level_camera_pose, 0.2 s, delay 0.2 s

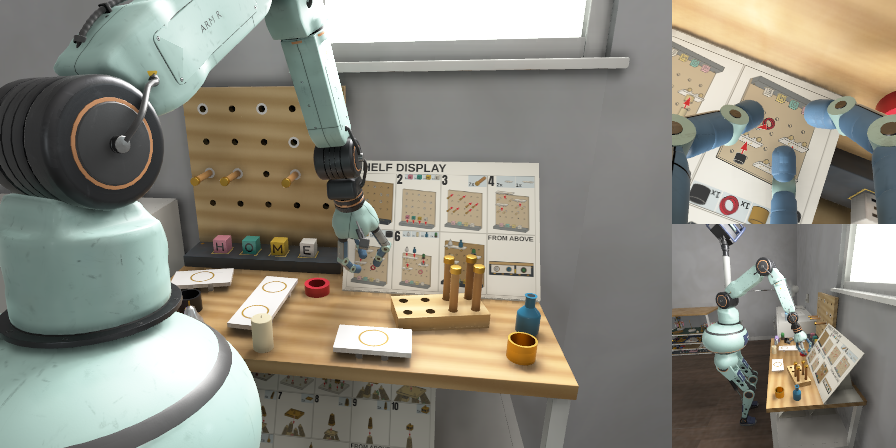R 54 417 942, 21 93 29, -92 9 38, 32, tips 0 -24 146, 21 12 146, -21 12 147. Base. Camera 502, -1 33 94, 100 2 0
R514604486521593529408509538032t500500500i500500500m500500500 B500500500

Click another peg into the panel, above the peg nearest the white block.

R540591482523597512414514550032
